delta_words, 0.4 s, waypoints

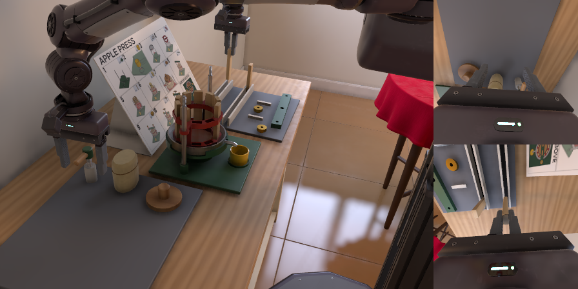R 71 502 1363, 0 100 0, -94 0 35, 11. L -250 510 684, 0 100 0, -97 0 24, 74. Base. Camera 663, 3 55 84, 100 -5 0

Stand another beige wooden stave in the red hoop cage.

R right 9 up 71 near 128 cw 9 close 3 L right 1 B500500500
